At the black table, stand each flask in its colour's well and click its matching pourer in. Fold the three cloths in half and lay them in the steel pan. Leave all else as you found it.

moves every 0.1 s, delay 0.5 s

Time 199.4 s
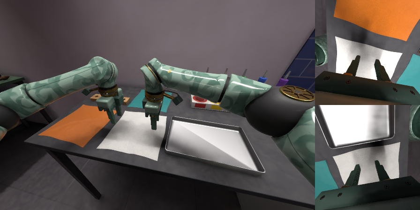C534 R503586332501600500482500402043e560533288 L459585339501600499520501598043e400546299

R500509500 L500509500
R500507500 L500507500
R500506500 L500506500
R500505499 L500504499
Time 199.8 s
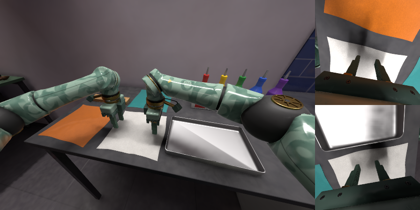C534 R503594333500600501481501402043e560538288 L459593340501600500521500598043e401550299

R500504499 L500503499
R500503499 L500503499
R500503499500500500497 L500503499500500500497
hold
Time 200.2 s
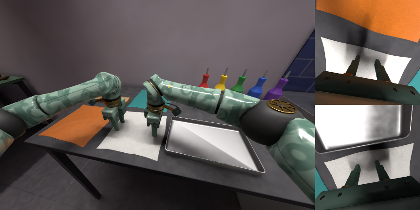C534 R503598333500600501481501402043e561541289 L459597341501600500521500598043e401553299

hold
hold
L500503500
hold
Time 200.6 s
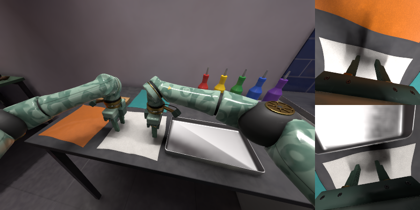C534 R503600333500600501481501402043e561542289 L459599341501600500521499598043e401554299

L500503500500500500503
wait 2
L500503500500500500497
R501503501500500499495 L500503500500500500492
L500502500
R500502501500500500495 L500502500500500500495
